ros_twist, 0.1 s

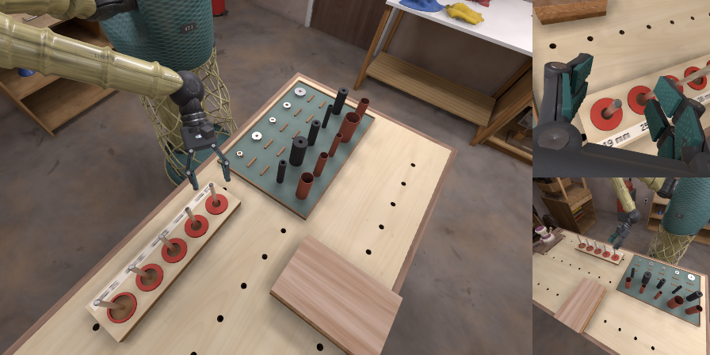R 722 -258 1094, 67 -25 -70, -34 -94 1, 72. Base. Camera 1072 -383 1697, -37 35 -86, 63 78 4

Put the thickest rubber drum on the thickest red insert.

twist: {linear: {x: 0.010, y: 0.203, z: -0.006}, angular: {x: 0.00, y: 0.58, z: 0.36}}
gripper: {position: 0.069}
cmd_vel: {linear: {x: 0.000, y: 0.000}, angular: {z: 0.00}}
